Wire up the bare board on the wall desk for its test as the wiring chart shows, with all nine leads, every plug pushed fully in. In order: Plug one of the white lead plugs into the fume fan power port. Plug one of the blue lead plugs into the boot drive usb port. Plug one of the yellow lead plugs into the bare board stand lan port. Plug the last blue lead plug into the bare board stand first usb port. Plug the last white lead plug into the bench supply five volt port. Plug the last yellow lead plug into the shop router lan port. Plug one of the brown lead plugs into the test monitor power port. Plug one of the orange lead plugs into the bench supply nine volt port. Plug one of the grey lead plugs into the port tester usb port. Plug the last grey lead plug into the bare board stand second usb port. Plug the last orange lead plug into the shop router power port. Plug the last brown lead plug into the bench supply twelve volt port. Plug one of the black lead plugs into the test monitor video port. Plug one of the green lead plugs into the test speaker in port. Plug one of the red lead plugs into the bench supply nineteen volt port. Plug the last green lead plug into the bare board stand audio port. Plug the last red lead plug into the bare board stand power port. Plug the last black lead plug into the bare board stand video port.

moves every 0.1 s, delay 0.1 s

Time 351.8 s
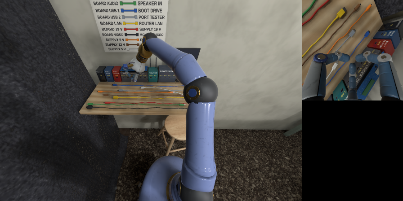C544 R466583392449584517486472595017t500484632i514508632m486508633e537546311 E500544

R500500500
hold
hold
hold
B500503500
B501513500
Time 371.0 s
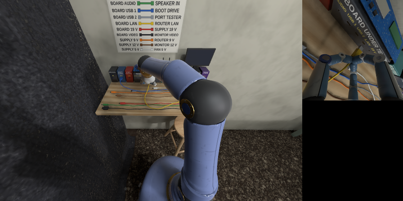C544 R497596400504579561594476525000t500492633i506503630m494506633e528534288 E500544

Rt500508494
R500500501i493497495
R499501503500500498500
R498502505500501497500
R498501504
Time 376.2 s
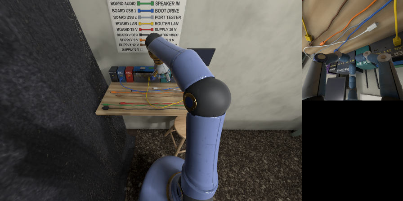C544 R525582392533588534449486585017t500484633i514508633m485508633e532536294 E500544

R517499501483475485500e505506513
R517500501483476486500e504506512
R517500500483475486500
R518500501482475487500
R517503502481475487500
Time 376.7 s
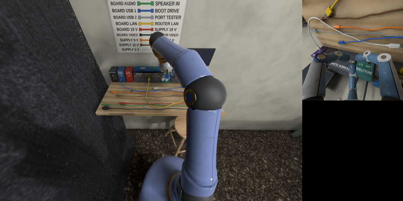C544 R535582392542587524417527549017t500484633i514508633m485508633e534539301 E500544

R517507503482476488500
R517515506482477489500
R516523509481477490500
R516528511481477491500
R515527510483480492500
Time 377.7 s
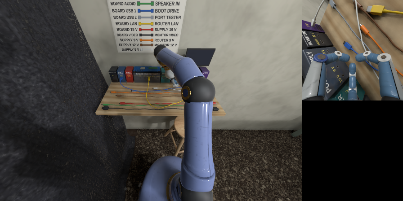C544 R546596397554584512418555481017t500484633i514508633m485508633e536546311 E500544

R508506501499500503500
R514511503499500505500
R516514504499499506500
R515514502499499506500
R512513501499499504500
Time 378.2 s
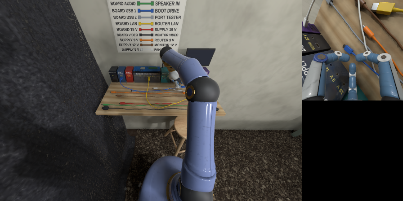C544 R553602398546588511414547480017t500484633i514508633m485508633e541546312 E500544

R507511501500500502500
R504510501
R503510501t500503500i497498500m503498500
R503507501t500505500i496498500m505497500
Rt500505500i496498500
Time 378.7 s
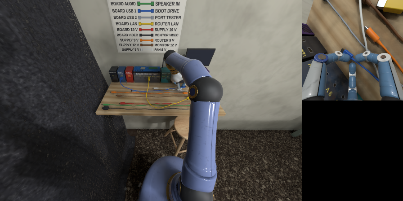C544 R555606399544589510413546480013t500485633i513506632m487507632e543547312 E500544

R504505502t500501499i498500499m502500499
R504505501t500504498i494497496m506497496
Rt500507496i490495493m510495492
R504504502t500510495i487493491m513493490
R503503502502500495500
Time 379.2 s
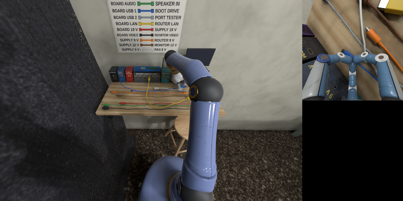C544 R556606399544589510413545479001t500493628i509504630m492504631e543547312 E500544

R502501501503500490500i488494491m512494491
R501501501503499491500
Rt500506498i487494491
R502498501
R502493501500500500500
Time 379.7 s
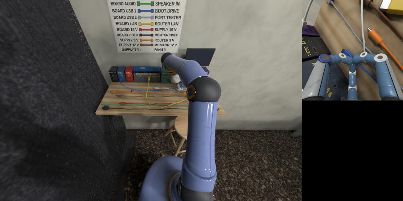C544 R556605399553584513418554480001t500494629i509504632m492505632e541546311 E500544

R501486500t500506496i486493489m513493489
R500481500t500505497i488494491m512494491
R500487500t500504499i490495493m510495493
R500496500
Rt500504498
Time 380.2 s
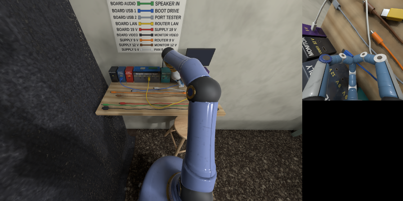C544 R556599399552584513418554480001t500494630i509504632m492505632e540546311 E500544

Ri489495492m510494492
R498498499500499500500
R487488494499492501500
R474478488498485503500
R468474486498481504500t500505497i489494491m511494491
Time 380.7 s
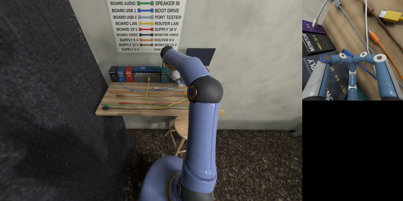C544 R550594397549585518420552470001t500494630i509504633m492504633e539542306 E500544

R467477488498480504500t500506496i487493490m512493490
R464484491498480503500t500507496i486493489m514492489
R460491495499480503500t500507495i485492488m514492488
R458496499500480502500t500508495
R457498501501480502500
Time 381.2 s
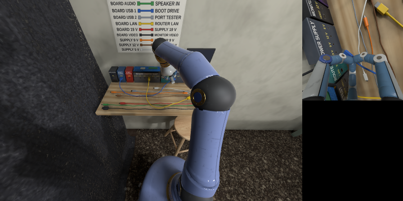C544 R532587393537588531433548444000t500494630i509504633m492504633e538538298 E500544

R457500501501480501500
R456500501501480500500
R457500501502480500500
R457501501503480500500
R457502501504480499500
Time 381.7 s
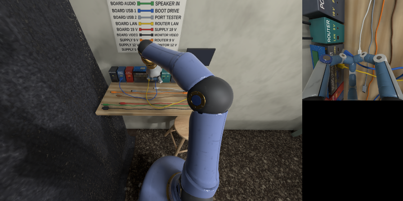C544 R505587394521587545461550423000t500494630i508504633m492504633e534537296 E500544

R457503501505481498500
R459508501505481498500e498501501
R461513502505481497500
R469515505505484497500
R476514507504488498500
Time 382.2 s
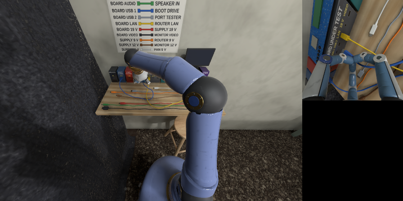C544 R485591396509582557489557419000t500494630i508504633m492504633e532537296 E500544

R488512512503494500500
R496509515501498500500
R500505510t500505497i489494492m511494492
hold
R501499500501500501500
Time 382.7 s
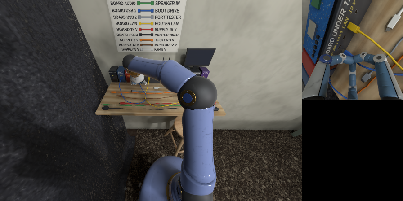C544 R480596401505580560497560420000t500494631i509504633m492504633e530540302 E500544

hold
hold
R500500504500501501500
R499501507499502501500
R499501507499502501500
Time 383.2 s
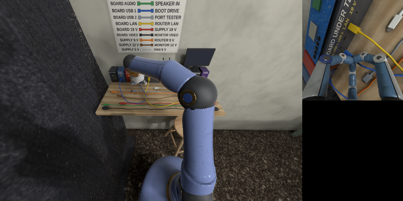C544 R480596403505580560494560420000t500494631i509504633m492504633e530541303 E500544

R500501506500501501500
R501499506
R500500506
R500500507
R501500508501500500500t500506496i488494490m512493490
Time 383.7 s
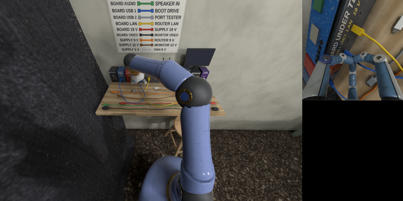C544 R480596406505580559493559420000t500494631i509504633m492505633e529542306 E500544

R502501509502500500500t500507496i486493489m513492489
R501501510503500500500t500507495i485491488m514491488
R501501509t500507495i484490487m515490487
hold
Rt500507495
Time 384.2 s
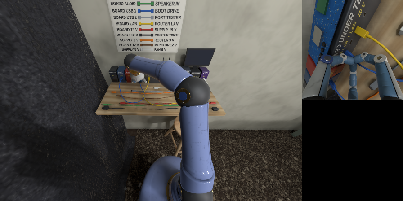C544 R480596408504579561493562421000t500496630i509506633m492506633e529543307 E500544

hold
R501501504
R501500502t500503497i489493490m511492491
R500500499t500496500i497497496m502497496
R500499498t500491502i503501499m497501499
R500496498t500491503i504503500m496502500
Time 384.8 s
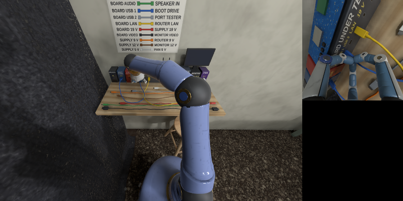C544 R480596407505579562493562422001t500493630i509504633m492505632e529543306 E500544

R500489495t500494502m496503500
R500483491499501500500m498501500
R502477486499503503500m499500500
R505474483498506507500t500498500i502501500m498501501
R510480483495512514500
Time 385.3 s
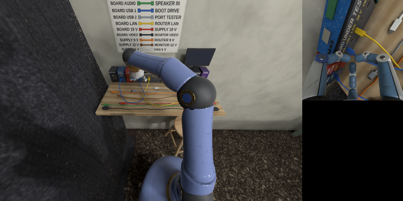C544 R481586401503580560487560421013t500485633i513508633m488507632e531539300 E500544

R514489485493518520500m498501500
R517493486491522522500
R518495486490523522500
R518496489489524523500
R517496492489524522500
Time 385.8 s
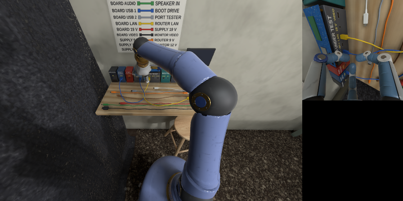C544 R489582394491587548437533430017t500484633i514508633m486508632e536535293 E500544

R517498497488524521500
R518499499487524520500
R518500501486525519500
R517500501485525518500
R517501501484525517500
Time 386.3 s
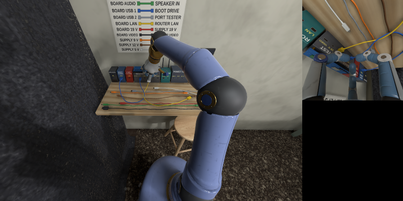C544 R497581392478591535408494461017t500484633i514508633m486508632e540536294 E500544

R518500501484524516500
R517500501483524515500
R518500502482525515500
R517501502481525514500
R517501501481525512500
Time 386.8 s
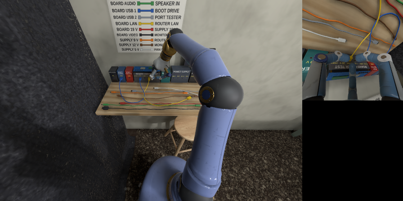C544 R507581392463591518410460519017t500484633i514508633m486508632e546540302 E500544

R517502501480525511500
R517505501480524511500
R517514504480522510500
R515522506480521509500
R515529507480520507500
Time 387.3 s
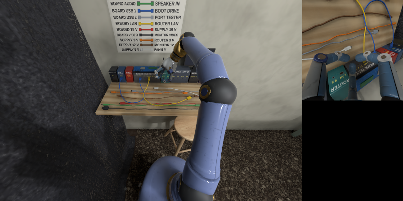C544 R516587394450587503438462569017t500484633i514508633m486508632e551547311 E500544

R514530507482518506500
R509519505489511504500
R503506501496504501500
hold
hold
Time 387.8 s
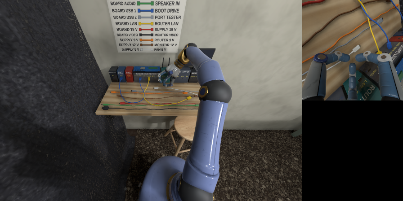C544 R519595395446584497454473585017t500484633i514508633m486508632e554551316 E500544

R492508502501500495500
R484517503501500490500
R483519502501500490500
R488517501501501493500
R493514501500501496500
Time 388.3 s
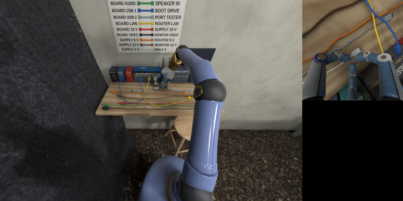C544 R514603396457590498451478584017t500484633i514508633m486508632e548550316 E500544

R496512500t500503500i497498500m502499500
R498508500t500505500i495497500m504498500
R498504500
R498504501t500499500i499499499m499500500
R498504500t500503498i494497497m504497497
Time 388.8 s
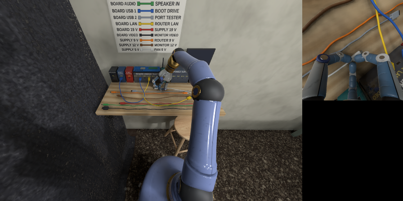C544 R512606396458591498451479585009t500488632i512507632m489507632e547551316 E500544

R497504500t500507496i489494493m509494493
R497503501500500501500t500510494i486492490m512493491
R498502501500499508500i489494493
R500500500500499514500t500508495i492495495m511493492
R501500500499500511500t500508495
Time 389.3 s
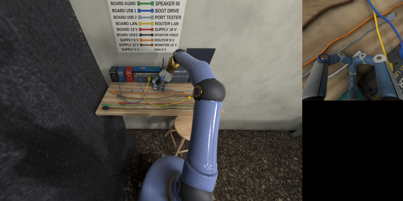C544 R511606396449586498453474584001t500491631i505503628m492506631e550551316 E500544

Rt500508495i491494495m512492491
R499497500
R499491500t500509494i491494494
R500484500t500509495i492495495m511493492
R500481500t500507495i494496496m509494493
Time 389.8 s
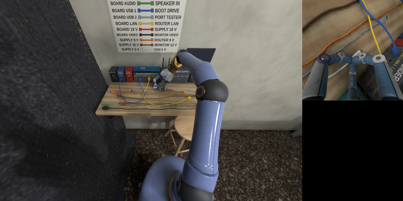C544 R511603396446584497454473585001t500490632i505503629m492505632e551551316 E500544

R500487500t500508495
Ri493496496
hold
hold
R510488496499511496500
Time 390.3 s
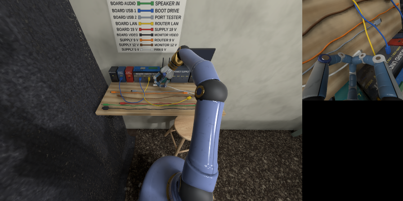C544 R511599396446584497454473585001t500491633i505503630m492505632e551551316 E500544

R520477493497523493500
R525472491497528492500t500509494i492495494m511493491
R526477494497528493500t500510493i491495493m512493490
R529484495498528494500t500511492i490494492m513492489
R533492498499528495500i489493491m514491488
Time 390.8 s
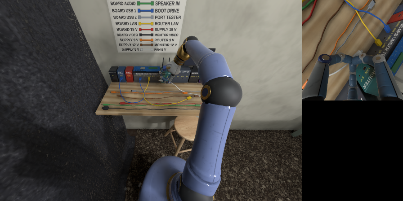C544 R523588394458590514491481598000t500491633i505503630m492506633e549542305 E500544

R535497500500528496500
R536499501501529497500t500511492
R536500501503529498500
R536500500504528499500
R536501500505528500500
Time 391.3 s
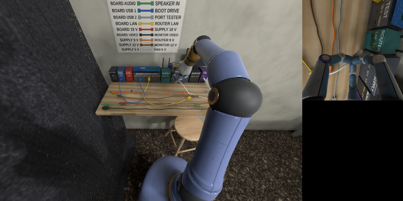C544 R544587394478591536546478586000t500491633i505503630m492506633e547535291 E500544

R535503501505528501500
R533507502506528503500
R531512503508527503500
R525515504507522503500
R519514508506516503500
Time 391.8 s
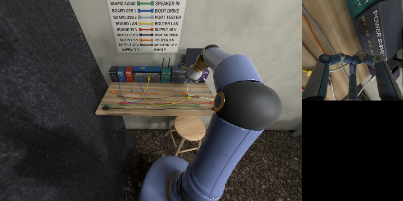C544 R562591396495585553582474550000t500491633i505503630m492505633e546532284 E500544

R510513513504509501500
R503511515
R500506510t500510493i491494493m512492490
R500501503500500500500t500508494i493495495m510493492
hold
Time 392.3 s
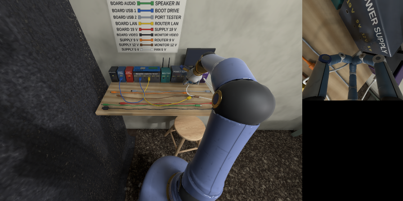C544 R565596402499583556587473542000t500491633i505503630m492505633e546534288 E500544

hold
R500500503500500498500
R500500506500501496500
hold
R500499501
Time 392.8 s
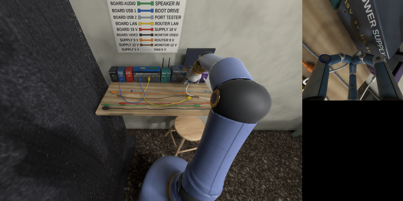C544 R565596403502583555586470542000t500491633i505503630m492505633e546534289 E500544

hold
hold
hold
hold
hold
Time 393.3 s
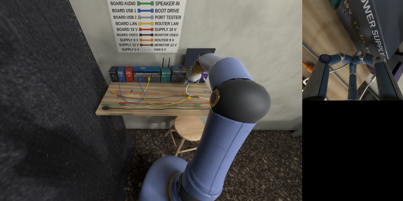C544 R565596403502583556586470541000t500491633i505503630m492505633e546534289 E500544

R501501501502499500500
R501501502503498500500
R501500502
R500500503501499501500
R500500505
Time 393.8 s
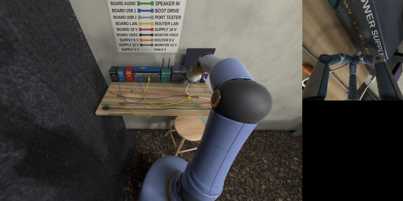C544 R565596404500582558585470542000t500491633i505503630m492505633e547534289 E500544

R500500506501500500500
Rt500509494i492495494m511493491
Rt500510493i491494493m513493490
Rt500511492i490494491m514492488
Rt500512492i489493491m515491488
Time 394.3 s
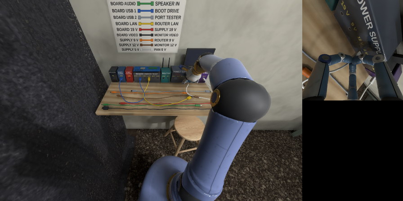C544 R565596406500581559585469542000t500491633i504503630m491505633e547534290 E500544

hold
R500500504
R499500507501500500500
R499501508503500500500
R499501508504500500500t500512491
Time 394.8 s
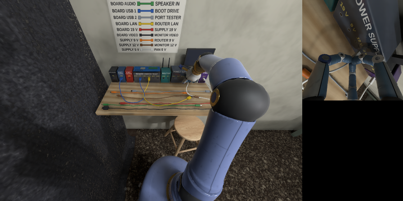C544 R565596407500580560585469542000t500491633i504503631m491504633e547534290 E500544

R500501507
hold
hold
R500501502
R500500500
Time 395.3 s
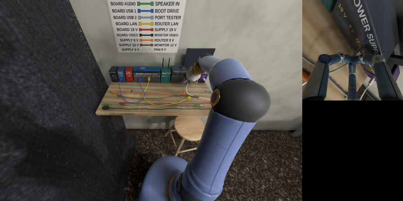C544 R565596407500579561585468541000t500490633i504502631m491504633e547534289 E500544

R500499499t500509493i493496494m511495491
R500498498t500501497i501501499m503499496
R500492495t500496499i507504502m497502499
R500486492t500495500i508504502m496502500
R500478487500498498500t500495500i506503502
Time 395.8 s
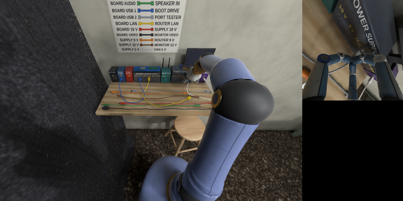C544 R565592405500579562585468541008t500487632i509506632m489506632e546533287 E500544

R500475485499496496500i503502501
R498479484498489490500t500497500i503502500m497502500
R496487486497483484500
R495493487496479480500t500499500
R495495488496477478500
